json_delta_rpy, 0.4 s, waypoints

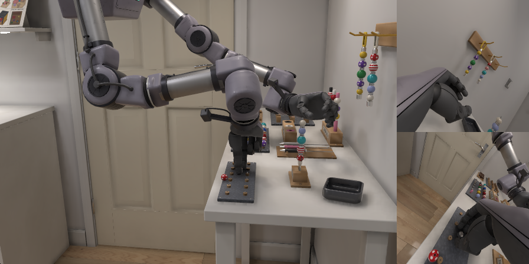R 428 -276 24, 0 0 -100, 0 100 0, 20, tips 15 29 125, 22 64 126, 5 65 126, -11 40 64, -27 39 57. L 619 -186 142, 0 -98 -19, -95 6 -29, 21, tips 15 -29 125, 22 -65 126, 5 -65 125, -12 -65 122, -32 -65 109. Base. Camera 481 -1140 338, -17 95 -25, 99 17 -2

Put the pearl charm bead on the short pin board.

{"right": {"position": {"x": 0.2, "y": 0.5, "z": 3.0}, "thumb": {"thumb_x": -0.4, "thumb_y": -0.5, "thumb_z": 0.0}, "index": {"index_x": 0.2, "index_y": 0.1, "index_z": 0.0}, "middle": {"middle_x": 0.0, "middle_y": 0.0, "middle_z": -1.0}, "ring": {"ring_x": 0.1, "ring_y": -0.6, "ring_z": 2.6}, "little": {"little_x": 0.0, "little_y": -1.1, "little_z": 2.6}}, "left": {"grip": 0.21, "thumb": {"thumb_x": 0.0, "thumb_y": -0.8, "thumb_z": -0.5}, "index": {"index_x": -0.1, "index_y": 0.1, "index_z": -0.4}, "middle": {"middle_x": 0.0, "middle_y": 0.0, "middle_z": 0.1}, "ring": {"ring_x": -0.3, "ring_y": 0.0, "ring_z": 0.0}, "little": {"little_x": 0.1, "little_y": -0.3, "little_z": 0.0}}, "base": {"forward": 0.0, "left": -0.1, "turn_left": 0.0}}
